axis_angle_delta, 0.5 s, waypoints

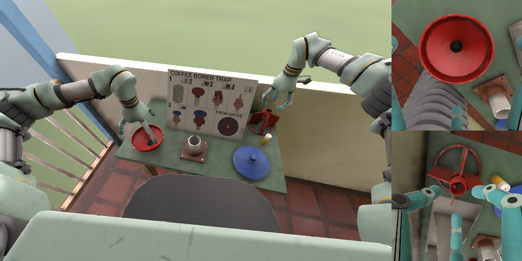R 624 -323 967, 0 0 -100, -92 40 0, 51, tips 0 -34 147, 29 17 146, -29 16 146. L 447 265 930, 0 0 -100, 98 -20 0, 142, tips 0 92 140, 79 -46 141, -79 -46 141. Base. Camera 101 6 1398, 61 5 -79, 8 -100 0

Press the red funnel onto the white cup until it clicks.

right position: 0.0 0.0 -0.6; rotation: -0.06 0.44 0.89 0.4; gripper: 5.2; thumb: 0.0 -0.1 -0.1; index: 0.0 0.0 0.0; middle: 0.0 0.0 0.0
left position: 0.0 0.1 -2.1; rotation: 0.00 0.04 1.00 1.5; thumb: 0.0 0.0 0.0; index: 0.1 -0.1 -0.1; middle: -0.1 -0.1 -0.1
base: 0.0 0.0 0.0
